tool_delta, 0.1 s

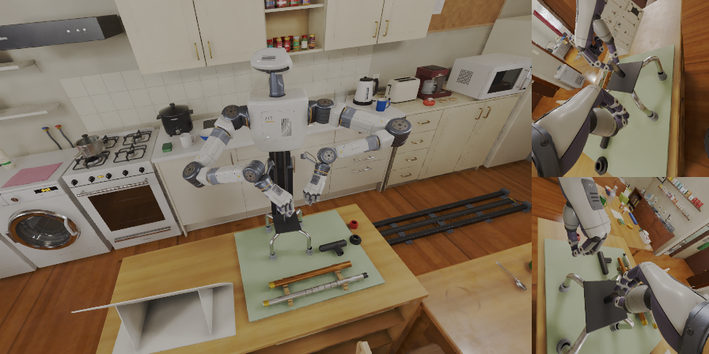R 26 723 727, 7 100 -1, 88 -6 -48, 10, tips 12 37 125, 22 62 126, 2 62 127, -10 40 66, -21 39 59. L 143 754 810, 0 100 0, 61 0 79, 0, tips 15 -41 124, 24 -50 125, 6 -49 125, -10 -41 60, -21 -40 55. Base. Camera 927, -5 59 80, 100 8 0

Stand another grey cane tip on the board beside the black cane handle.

R500500501500500500490t500519493i499490497m501490496r500500500l500500500 L500500500t500496499i499502499m500502499r500500500l500500500 B500500500
